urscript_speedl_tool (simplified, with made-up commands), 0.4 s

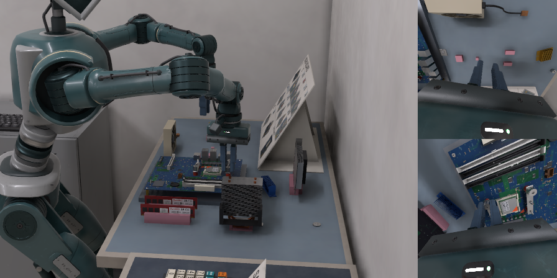R 55 646 1620, 0 100 0, -98 0 22, 12. L -11 584 1942, 0 100 0, 32 -1 95, 21. Base. Camera 708, 0 33 94, 100 0 0

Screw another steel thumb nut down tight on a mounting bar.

right: speedl(in_tool([-0.002, -0.001, 0.000, 0.00, 0.00, 2.08]), a=5)
right: rq_move(237)
left: speedl(in_tool([0.000, 0.000, 0.000, 0.00, 0.00, 0.00]), a=5)
left: rq_move(207)
set_base([0.000, 0.000, 0.000])
